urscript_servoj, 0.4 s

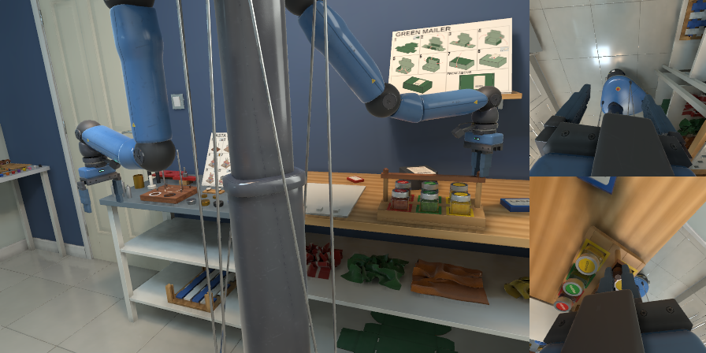R joints 104 31 62 0 -93 -14, -47 -735 957, 1 0 -100, -100 0 -1, 17. L joints 31 -7 111 0 -104 0, 345 376 945, 0 0 -100, 52 -86 0, 94. Torso joints 830. Base. Camera -855 252 1284, 91 -32 -26, -34 -94 -7
servoj([1.8133, 0.5339, 1.0876, 0.0056, -1.6244, -0.2447]) # right
rq_move(209) # right
servoj([0.5426, -0.1236, 1.9330, 0.0010, -1.8094, -0.0009]) # left
rq_move(0) # left
set_torso([0.830])
set_base([0.000, 0.000, 0.0000])

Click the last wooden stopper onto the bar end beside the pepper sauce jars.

servoj([1.8138, 0.5326, 1.0879, 0.0064, -1.6260, -0.2452]) # right
rq_move(182) # right
servoj([0.5437, -0.1230, 1.9325, 0.0013, -1.8097, -0.0019]) # left
set_base([0.000, 0.000, 0.0001])
